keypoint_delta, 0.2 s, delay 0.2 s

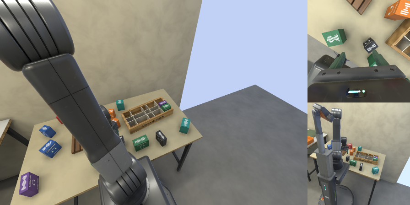R -229 626 337, 1 100 1, 36 -1 93, 85. Base. Camera 769, 0 70 72, 100 0 0

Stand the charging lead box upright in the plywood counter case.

R432516433508500494486502501 B500500500
